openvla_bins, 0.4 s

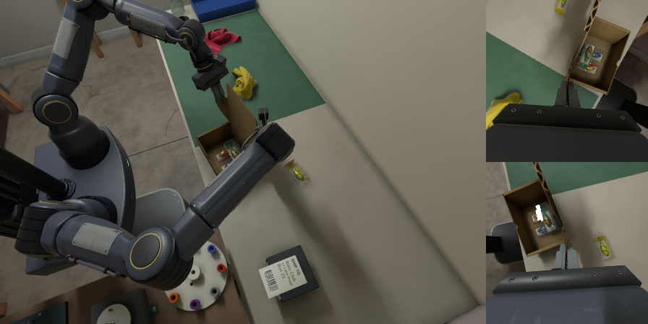R 54 -25 732, -5 7 100, 97 -22 7, 2. L -73 -218 842, 35 68 65, -69 65 -31, 2. Base. Camera 820, -4 -47 -88

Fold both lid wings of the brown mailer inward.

121 129 128 131 156 182 1 124 133 125 125 100 75 1 128 128 128
